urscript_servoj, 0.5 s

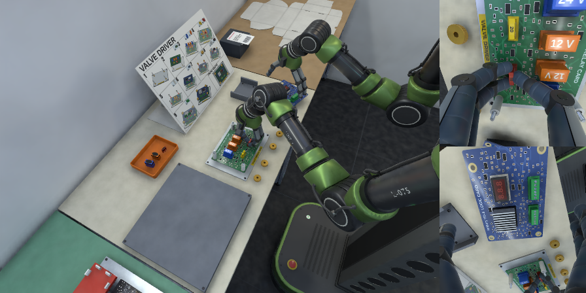R joints 7 -8 124 -9 -77 -168, 450 -284 87, 0 0 -100, -94 35 1, 126, tips 0 -84 140, 12 83 142, -12 83 142. L joints -35 8 96 -19 -75 -150, 479 -22 19, -10 5 -99, 99 -8 -10, 0, tips 0 7 143, 12 -9 146, -12 -8 145. Torso joints 699. Base. Camera 283 507 766, 30 -50 -81, -88 -46 -5
servoj([0.1274, -0.1445, 2.1712, -0.1491, -1.3498, -2.9283]) # right
rq_move(0) # right
set_thumb([0.000, -0.084, 0.140]) # right
set_index([0.012, 0.083, 0.142]) # right
set_middle([-0.012, 0.083, 0.142]) # right
servoj([-0.6129, 0.1367, 1.6718, -0.3244, -1.3085, -2.6201]) # left
rq_move(255) # left
set_thumb([0.000, 0.007, 0.143]) # left
set_index([0.012, -0.009, 0.146]) # left
set_middle([-0.012, -0.008, 0.145]) # left
set_torso([0.699])
set_base([0.000, 0.000, 0.0000])

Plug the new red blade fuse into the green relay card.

servoj([0.1271, -0.1434, 2.1735, -0.1493, -1.3537, -2.9287]) # right
set_index([0.012, 0.082, 0.141]) # right
servoj([-0.6130, 0.1354, 1.6851, -0.3236, -1.3238, -2.6236]) # left
rq_move(254) # left
set_thumb([0.000, -0.014, 0.131]) # left
set_index([0.012, 0.010, 0.137]) # left
set_middle([-0.012, 0.011, 0.136]) # left
set_torso([0.698])
set_base([0.000, 0.000, -0.0001])
